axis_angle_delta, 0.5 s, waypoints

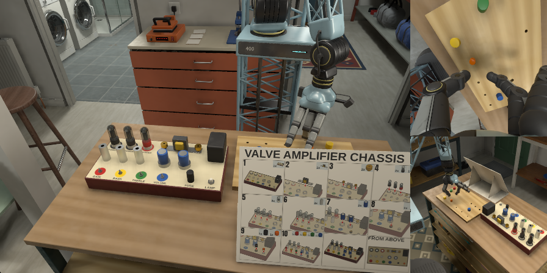R 507 219 108, 4 -2 -100, 96 -28 4, 35, tips 0 -31 176, 30 125 157, 0 28 178, -30 125 157. Base. Camera 1363 160 708, -74 -29 -61, -33 94 -5

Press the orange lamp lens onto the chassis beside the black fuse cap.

position: -1.4 1.6 -4.1; rotation: 0.73 0.35 0.59 0.6; gripper: 3.5; thumb: 0.0 0.0 0.0; index: 0.0 0.0 0.0; middle: 0.0 0.0 -0.1; ring: 0.0 0.0 0.0
base: 0.0 0.0 0.0
